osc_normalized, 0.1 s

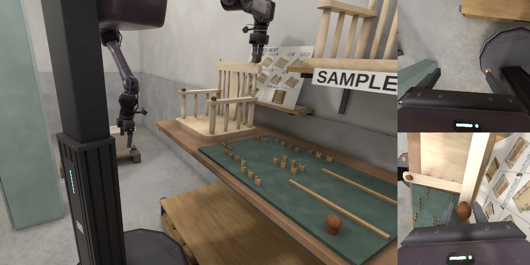R 712 -141 1157, -1 0 -100, 100 -2 -1, 42. L 187 270 758, -1 23 -97, -29 -93 -21, 110. Base. Camera -383 -686 1162, 73 61 -32, 65 -76 3

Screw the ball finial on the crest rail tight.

[-0.003, 0.000, -0.002, 0.005, -0.003, 0.319, 0.23, 0.000, 0.000, 0.000, 0.000, 0.000, 0.000, -1.00, 0.000, 0.000, 0.000]
